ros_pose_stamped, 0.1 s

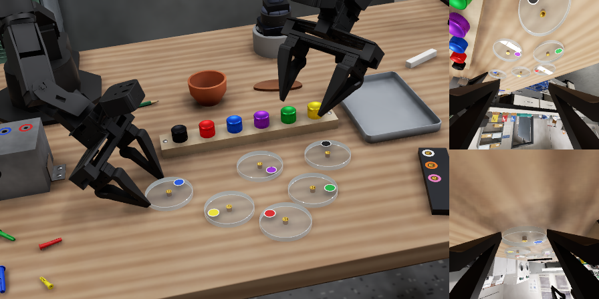R 411 -295 736, 26 62 -75, -92 39 1, 61. L 401 -63 832, 40 -59 -70, 82 57 -1, 66. Camera 1090 -263 1258, -81 10 -57, 18 98 -9
right_pose: {position: {x: 0.4108, y: -0.2954, z: 0.7360}, orientation: {x: -0.515, y: 0.779, z: 0.199, w: 0.296}}
right_gripper: {position: 0.0610}
left_pose: {position: {x: 0.4007, y: -0.0629, z: 0.8317}, orientation: {x: 0.423, y: 0.820, z: -0.184, w: 0.340}}
left_gripper: {position: 0.0660}

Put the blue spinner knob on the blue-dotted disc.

right_pose: {position: {x: 0.4065, y: -0.2796, z: 0.7361}, orientation: {x: -0.516, y: 0.779, z: 0.199, w: 0.295}}
right_gripper: {position: 0.0612}
left_pose: {position: {x: 0.4008, y: -0.0630, z: 0.8317}, orientation: {x: 0.423, y: 0.820, z: -0.183, w: 0.340}}
